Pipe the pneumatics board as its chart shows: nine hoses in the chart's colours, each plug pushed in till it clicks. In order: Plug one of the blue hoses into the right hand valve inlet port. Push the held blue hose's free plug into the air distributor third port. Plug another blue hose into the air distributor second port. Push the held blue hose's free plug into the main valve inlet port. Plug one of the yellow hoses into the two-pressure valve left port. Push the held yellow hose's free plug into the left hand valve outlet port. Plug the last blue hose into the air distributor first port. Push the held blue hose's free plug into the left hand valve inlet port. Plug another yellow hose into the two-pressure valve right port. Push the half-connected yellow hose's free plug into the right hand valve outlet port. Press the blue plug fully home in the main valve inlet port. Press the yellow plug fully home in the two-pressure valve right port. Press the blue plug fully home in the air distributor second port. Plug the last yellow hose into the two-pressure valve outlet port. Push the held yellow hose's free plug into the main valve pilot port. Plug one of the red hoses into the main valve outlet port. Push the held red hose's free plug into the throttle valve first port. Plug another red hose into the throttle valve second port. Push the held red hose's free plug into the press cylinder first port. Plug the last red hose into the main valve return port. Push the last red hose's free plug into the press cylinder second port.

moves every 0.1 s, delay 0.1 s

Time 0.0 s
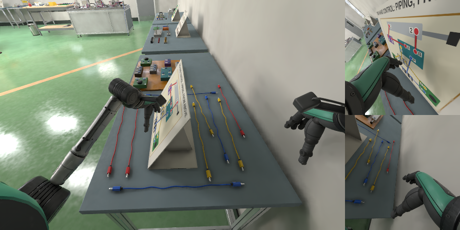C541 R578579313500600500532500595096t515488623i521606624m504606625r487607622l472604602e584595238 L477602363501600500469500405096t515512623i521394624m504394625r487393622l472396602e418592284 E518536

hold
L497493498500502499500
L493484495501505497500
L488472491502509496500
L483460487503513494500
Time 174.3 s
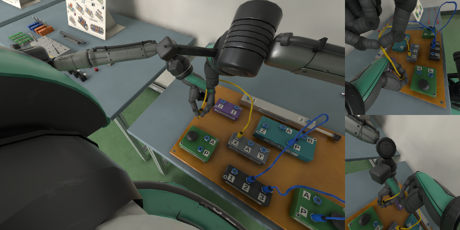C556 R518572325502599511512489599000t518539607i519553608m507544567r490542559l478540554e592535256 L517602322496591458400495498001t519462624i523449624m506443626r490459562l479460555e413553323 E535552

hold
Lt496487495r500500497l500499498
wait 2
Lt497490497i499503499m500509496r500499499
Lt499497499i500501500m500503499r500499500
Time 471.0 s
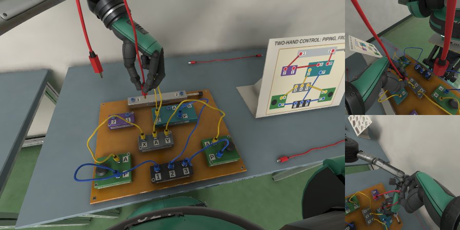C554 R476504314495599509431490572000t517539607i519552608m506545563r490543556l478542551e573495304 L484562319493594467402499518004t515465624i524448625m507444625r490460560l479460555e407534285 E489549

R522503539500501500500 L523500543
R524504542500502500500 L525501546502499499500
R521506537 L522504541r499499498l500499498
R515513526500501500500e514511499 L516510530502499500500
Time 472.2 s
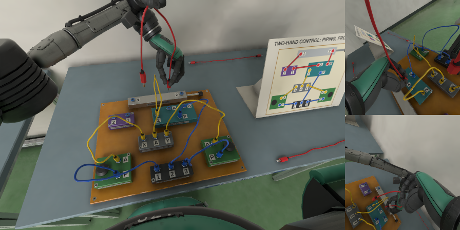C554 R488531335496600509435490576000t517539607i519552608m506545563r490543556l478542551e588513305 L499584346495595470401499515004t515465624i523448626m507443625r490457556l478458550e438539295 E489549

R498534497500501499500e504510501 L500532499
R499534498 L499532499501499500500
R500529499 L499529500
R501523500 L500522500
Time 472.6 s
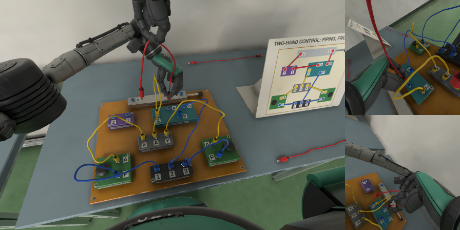C554 R488546334496600508437491577000t517539607i519552608m506545563r490543556l478542551e590518305 L499598346495595470401499514004t515465624i523448626m507443625r490457556l478458550e439546294 E489549

R500515500 L501514500501500499500
R500506500
L499501500
hold
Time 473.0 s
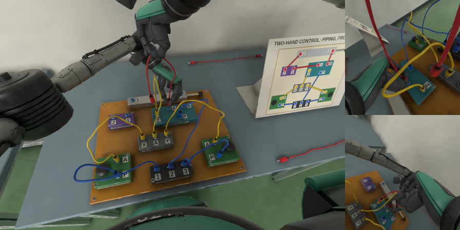C554 R488553334496600508437491577000t517539607i519552608m506545563r490543556l478542551e590521305 L499605346496596471401500513004t515465624i523448626m507443625r490457556l478458550e440549293 E489549

hold
hold
hold
hold
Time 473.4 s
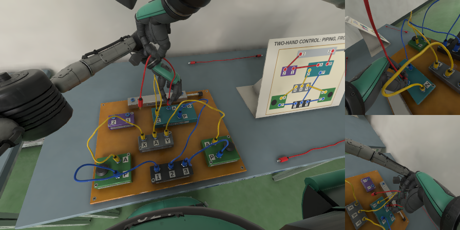C554 R488553334496600508437491577000t517539607i519552608m506545563r490543556l478542551e591521305 L499605346496596471401500513004t515465624i523448626m507443625r490457556l478458550e440549293 E489549

R500500499
hold
hold
hold
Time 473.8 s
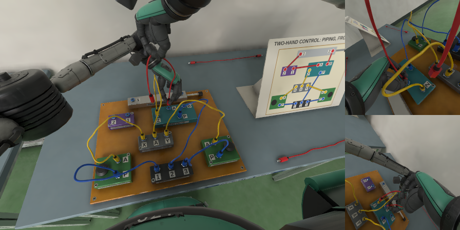C554 R488553333496600508437491577000t517539607i519552608m506545563r490543556l478542551e591521305 L498605346496596471401500513004t515465624i523448626m507443625r490457556l478458550e440549293 E489549

hold
hold
hold
Lt503483494i499507497m499510495
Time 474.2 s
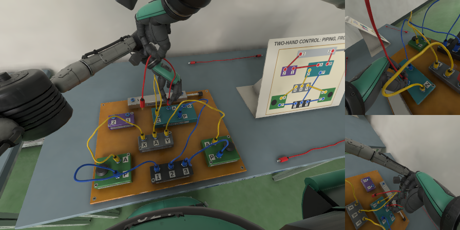C554 R488553333496600508437491577000t517539607i519552608m506545563r490543556l478542551e591521305 L498605346496596471401500513004t515465624i523448626m507443625r490457556l478458550e440549293 E489549

hold
hold
hold
hold
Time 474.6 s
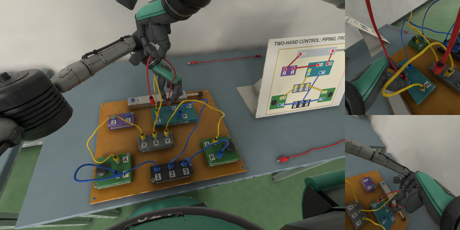C554 R488553334496600508437491577000t517539607i519552608m506545563r490543556l478542551e591521305 L498605346496596471401500513004t516465624i525449625m507443625r490457556l478458550e440549293 E489549

hold
hold
hold
hold
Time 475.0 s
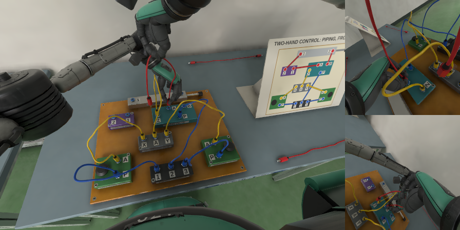C554 R488553333496600508437491577000t517539607i519552608m506545563r490543556l478542551e591521305 L498605346496596471401500513004t516465624i525448625m507443625r490457556l478458550e440549293 E489549

hold
hold
hold
hold
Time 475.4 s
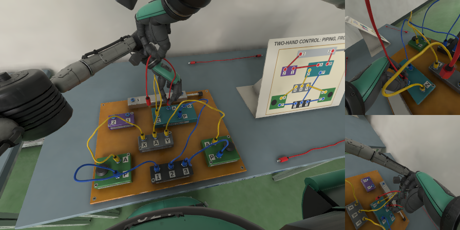C554 R488553333496600508437491577000t517539607i519552608m506545563r490543556l478542551e591521305 L498605346496596471401500513004t516465624i525448625m507443625r490457556l478458550e440549293 E489549

hold
R500503500 L500501499503500498500
R500507500 L499503498506500497500
R500508500 L498503498505500497500
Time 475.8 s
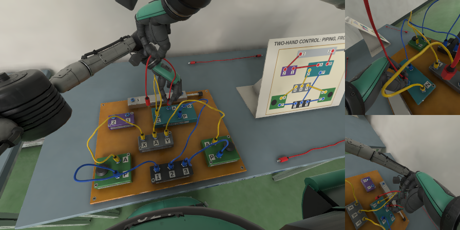C554 R488553334496600508437491577000t517539607i519552608m506545563r490543556l478542551e590521305 L499606346497596473401501513004t516465624i525448625m507443625r490457556l478458550e438549293 E489549

R499508500 L499503499
R500509500 L500504500
R501509500 L501505500
R501506500
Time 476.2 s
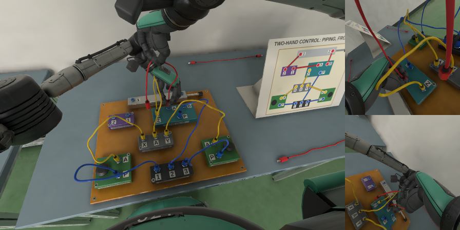C554 R488557334496600508437491577000t517539607i519552608m506545563r490543556l478542551e591523305 L498607346500597477401503514004t516465624i525448625m507443625r490457556l478458550e434551292 E489549

L500501500
hold
hold
L500503500
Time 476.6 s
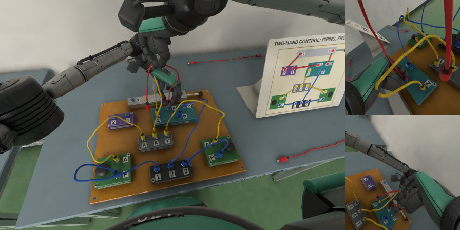C554 R488559334496600508437491577000t517539607i519552608m506545563r490543556l478542551e591524305 L499608346500597477401503514004t516465624i525448625m507444625r490457556l478458550e435551292 E489549

L500507500
L499510500
L499512500
L499512500
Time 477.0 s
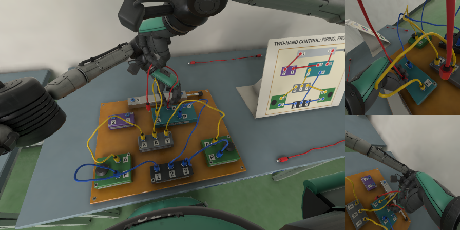C554 R488559334496600508437491577000t517539607i519552608m506545563r490543556l478542551e591524305 L498610346500597477401503513004t516465624i525448625m507444625r490457556l478458550e435552292 E489549

L499512499
Lt500484495
L499508500
hold
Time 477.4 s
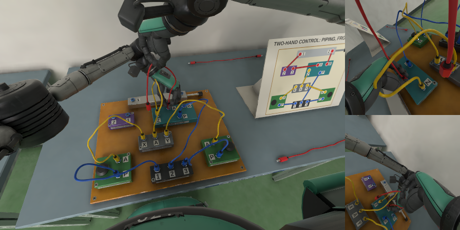C554 R488559334496600508437491577000t517539607i519552608m506545563r490543556l478542551e591524306 L499612346500597477401503513003t517465624i525448625m507444624r490457556l478458550e436553292 E489549

hold
L499508500
L499509500
Lt499483494i497506498
R500500501
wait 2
L499504500
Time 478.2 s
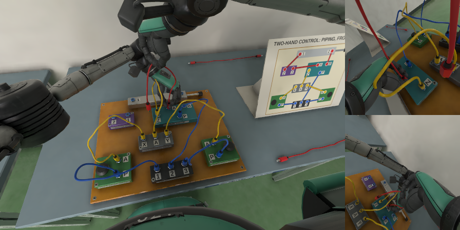C554 R488559334496600509437491577000t517539607i519552608m506545563r490543556l478542551e591524306 L499612347500597477401503514004t517465624i524448626m507445624r490457556l478458550e437553292 E489549

L499500500t498483494m499508497e495496501
L500499500e496496501
L500498500e498498500
Le500499499
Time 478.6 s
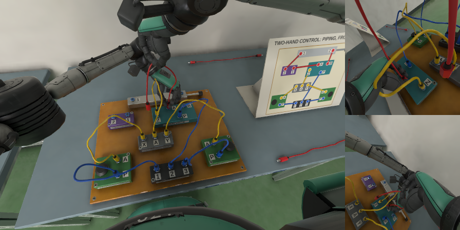C554 R488558333496600508437491577000t517539607i519552608m506545563r490543556l478542551e591524305 L498611346500597477401503514004t516465624i524448626m506444625r490457556l478458550e435552292 E489549

hold
hold
hold
hold
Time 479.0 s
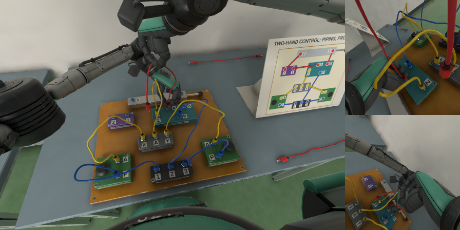C554 R488559334496600508437491577000t517539607i519552608m506545563r490543556l478542551e591524305 L498611346500597477401503513004t516465624i524448626m506444625r490457556l478458550e435552292 E489549

hold
L500498501
hold
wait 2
L500499500t499492497i499504498m500505498
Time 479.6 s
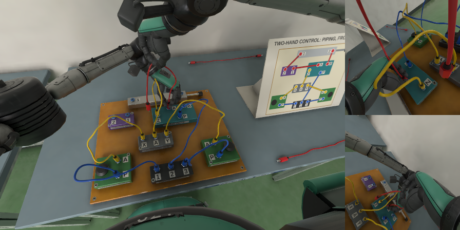C554 R488559334496600508437491577000t517539607i519552608m506545563r490543556l478542551e591524305 L498611346500597477401503514004t516465624i524448626m506444625r490457556l478458550e435552292 E489549

Lt500501500i500501500m500501500
L500500500i500499500m500499500
L500500500t500501500i500498500m500498500
L500500500t500501500i500497500m500497500
Lt500502500i500497500m500497500
Lt499509500i499488500m500492500r500501504l500502503
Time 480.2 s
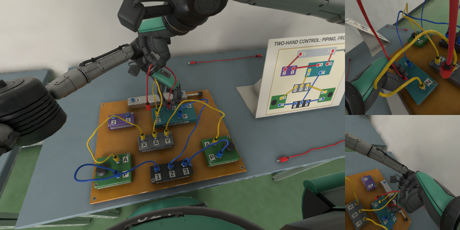C554 R488559334496600508437491577000t517539607i519552608m506545563r490543556l478542551e591524305 L498611346500597477401503513010t516467624i524445626m506441625r490457556l478458550e436552292 E489549

Lt499510500i499487499m500491500r500501503l500501503
Lt499506500i500489499r500502507l501502506
Lr500501504
Ll500501502
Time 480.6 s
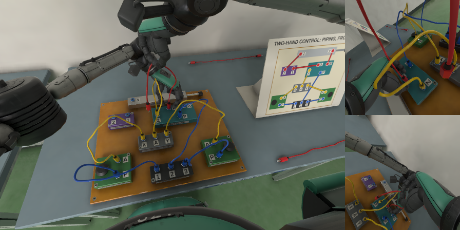C554 R488559334496600508437491577000t517539607i519552608m506545563r490543556l478542551e591524305 L498611346500597477401503514029t515476624i523432625m506432625r490459561l478460555e436552292 E489549

Lr500500502l500500502
Lr500500502
L500501499r500500502
Lr500500502l500500502
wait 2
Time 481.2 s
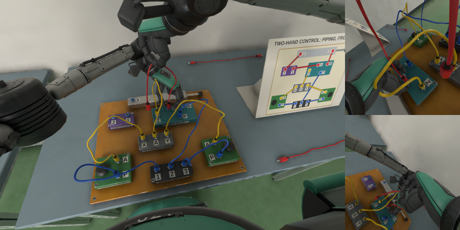C554 R488559334496600508437491577000t517539607i519552608m506545563r490543556l478542551e591524305 L499611346500597477401503514030t515476624i524431625m506431626r490459565l478461559e436552292 E489549

L500498506500499500500
L500497511500498500500l501500500
L497494515499495500500
L493491517499490501500
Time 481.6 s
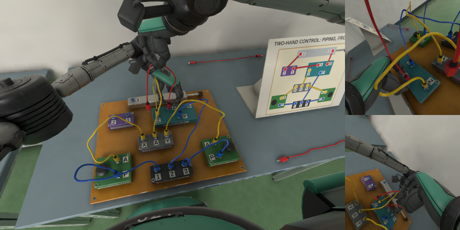C554 R488559334496600508437491577000t517539607i519552608m506545563r490543556l478542551e591524305 L498611349500597477401503511030t515476624i524431625m506431626r490459565l479461559e439551293 E489549

L488488518498485501500
L485488517497483500500
L483488516497482500500
L481487514497482500500
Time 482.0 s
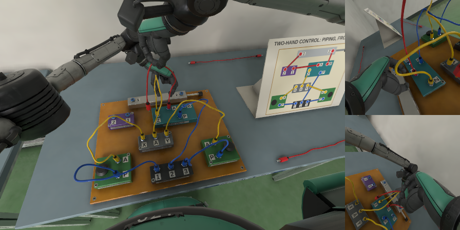C554 R488559334496600508437491577000t517539607i519552608m506545563r490543556l478542551e591524305 L493606357505596473401502489030t515476624i524431625m506431626r490459566l479461559e438549293 E489549

R498501501500502500500 L472486509497483500500
R496503501500504500500 L462486503498485501500e455495491
R490507503500507500500 L453486499498486501500e451493486
R485510504500510500500 L449486496497487500500e454494483
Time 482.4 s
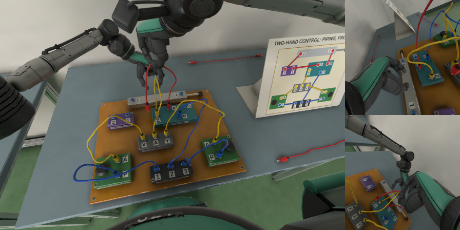C554 R487560334496600509440491579000t517539607i519552608m506545563r490543556l478542551e590524306 L480600360511595472407500464030t515476624i524431625m506431626r490459566l479461559e424547291 E489549

R481512506500513500500 L448486496497487500500e459494481
R478511508500514500500 L451487494498488500500e463494480
R473509510500513500500 L463488486499493500500
R470506510500512500500e461495511 L477492477499499500500
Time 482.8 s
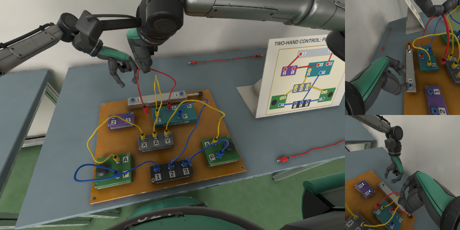C554 R478565337497600509456491589000t517539607i519552608m506545563r490543556l478542551e579524311 L458594358516595472415499447030t515476624i524431625m506431626r490459566l479461559e405545283 E489549

R475504508500509500500e467497508 L492496473500504500500
R483502505500506500500e477498504 L502498475501507500500
R492502503500503500500e489500502 L504500485500505500500
Re497498500
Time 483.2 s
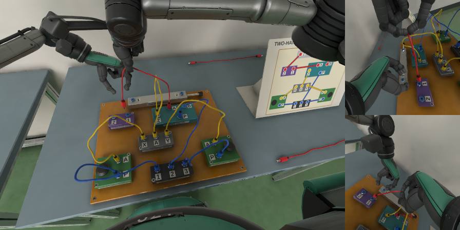C554 R468567341499600509467492594000t517539607i519552608m506545563r490543556l478542551e565523315 L455593348515595472412500452030t515476624i524431625m506431626r490459566l479461559e395545275 E489549

hold
L501499500
hold
hold
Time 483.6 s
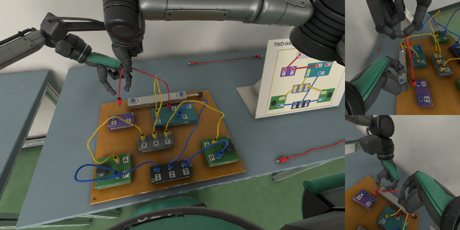C554 R468567341499600509467491594000t517539607i519552608m506545563r490543556l478542551e564523315 L456593347515595471412499453030t515476624i524431625m506431626r490459566l479461559e394544275 E489549

hold
hold
L500500500
hold
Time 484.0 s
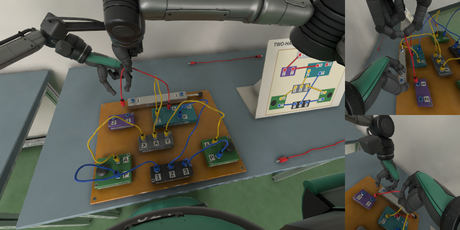C554 R468567341499600509467491594000t517539607i519552608m506545563r490543556l478542551e564523315 L455593347515595471412499453030t515476624i524431625m506431626r490459566l479461559e394544275 E489549

hold
hold
hold
hold
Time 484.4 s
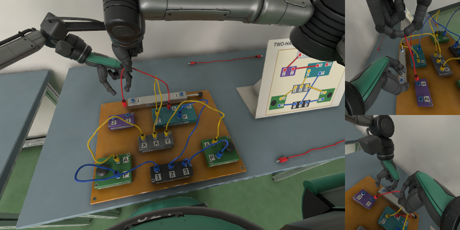C554 R468567341499600509467491594000t517539607i519552608m506545563r490543556l478542551e564523315 L455593347515595471412499453030t515476624i524431625m506431626r490459566l479461559e394544275 E489549

hold
hold
hold
hold
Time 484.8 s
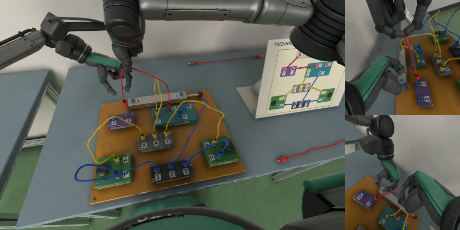C554 R468567341499600509467491594000t517539607i519552608m506545563r490543556l478542551e564523315 L455593347515595471412499453030t515476624i524431625m506431626r490459566l479461559e394544275 E489549

hold
hold
hold
L503503494499500502500
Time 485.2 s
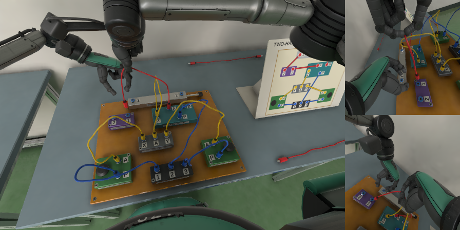C554 R468567341499600509467491594000t517539607i519552608m506545563r490543556l478542551e564523315 L455593347515595471412499453030t515476624i524431625m506431626r490459566l479461559e394544275 E489549

L506507487498501504500
L508510483498501504500
L509510482498500503500
L508508486
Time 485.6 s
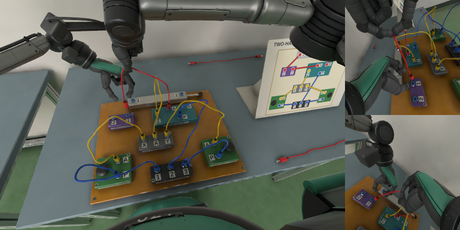C554 R468567341498600509467491594000t517539607i519552608m506545563r490543556l478542551e564523315 L458597341510595469412494454030t515476624i524431625m506431626r490459566l479461559e393545273 E489549

L506505490
hold
hold
L500499500
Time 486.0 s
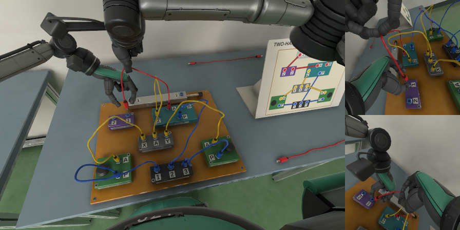C554 R468567341499600509467491594000t517539607i519552608m506545563r490543556l478542551e564523315 L460598338509594468412493453030t515476624i524431625m506431626r490459566l479461559e392546271 E489549

hold
Lt500497500i500502500m500503500
L502500498t500495500i500504500m500505500
L503500497m500505500
Lt500496500i500504500m500506500
Lt500496500i500504500m500506500
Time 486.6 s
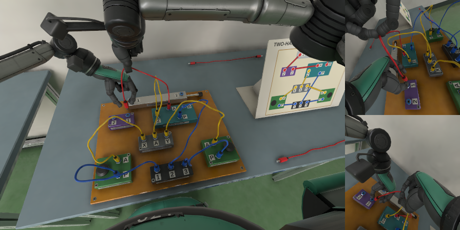C554 R468567341499600509467491594000t517539607i519552608m506545563r490543556l478542551e564523315 L461598337509594468412493454022t515472624i524434625m506436626r490459566l479461559e392546271 E489549

Lt500496500i500504500m500506500
Lt500496500i500504500m500506500
Lt500496500i500504500m500506500
Lt500501500i500504500m500501499
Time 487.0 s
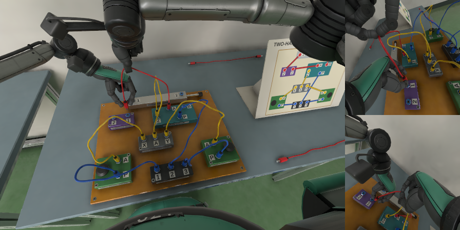C554 R468567341499600509467491594000t517539607i519552608m506545563r490543556l478542551e564523315 L461598337509594468412493453012t515468624i524439625m506442626r490459566l479461559e391546271 E489549

Lt500501500i500505500
Li500505500
Li500505500
R499501499 L500500500i500505500
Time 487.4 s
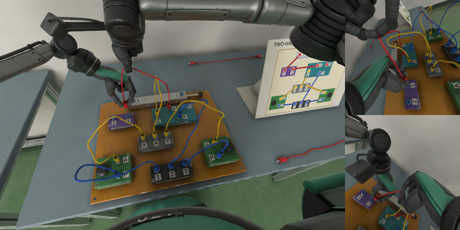C554 R468567341499600509467491594000t517539607i519552608m506545563r490543556l478542551e564523315 L461598337509594468412493453010t515469625i524444625m506443625r490459566l479461559e391546271 E489549

R496505498 L499504500501498500500t500494498i499501499m500502499
R493511497501500500500 L498508500502496500500t501488497i499502499m500504499r500500498l500500498
R491518497 L496513500502494499500t501489498m500503499r500500497
R490520497501499501500 L495516500503493498500t501490497i499504498m500504498l501500497
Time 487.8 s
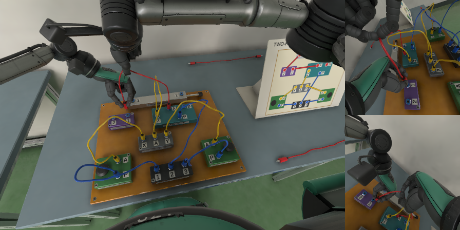C554 R466569340499600509467491594000t517539607i519552608m506545563r490543556l478542551e562524316 L460600337510595470413494451007t515467624i523446625m506443625r490459565l479461559e391546270 E489549

R491517497 L495513501503494499500t501490497i499506498m500506497r500500497
R493512497 L497508500502496499500m499507497r500500497l501500498
R496506498 L499503500i499505498l500500498
L500501500r500500497l500500498
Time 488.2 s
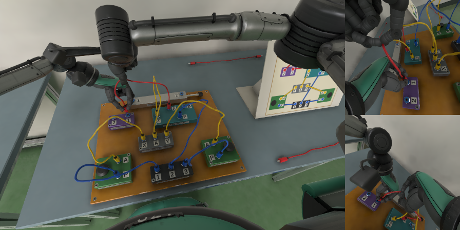C554 R462577339498599510466490594000t517539607i519552608m506545563r490543556l478542551e559528316 L459606338515595474418498443005t515465624i524447625m506443625r490459561l479461556e388549266 E489549

Lm500506497l500500498
hold
R501501500 L500500499501500501500r500499498l500499498
R501504500 L500501498505500501500
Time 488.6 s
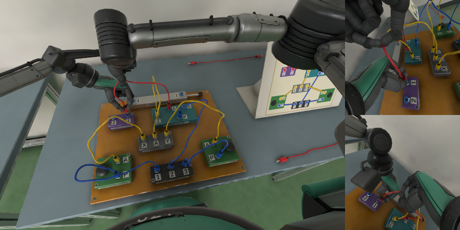C554 R462577339497599510466489594000t517539607i519552608m506545563r490543556l478542551e558528316 L459606338515596475418498443005t515465624i524447625m506443625r490460559l479460553e388549266 E489549

R500507500 L500502498507500501500e493497493
R500508499 L500503498r499499499l500499499
R500509499 L500503499
R500509500 L500504500
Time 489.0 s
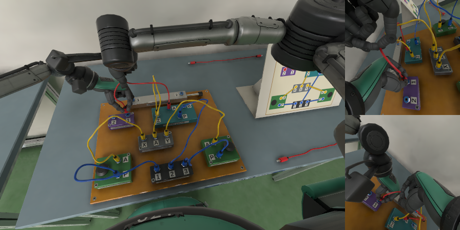C554 R462579339497599510466489594000t517539607i519552608m506545563r490543556l478542551e558529316 L459607337514597481418501443005t515465624i524447625m506443625r490459557l479459552e386548264 E489549

R500508501 L500505500i499504498r500499499
R500504500 L500503500
hold
hold
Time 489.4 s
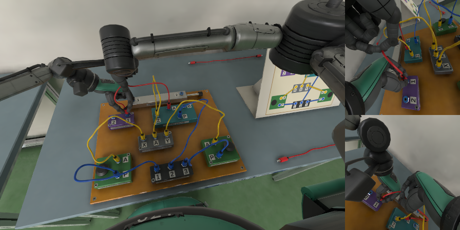C554 R462582339497599510466489594000t517539607i519552608m506545563r490543556l478542551e558531316 L458609337514597481418501443005t516465624i524447625m506444625r490457556l478459551e387549264 E489549

hold
L500503500
L500507499
L500510499t500489496i499504499
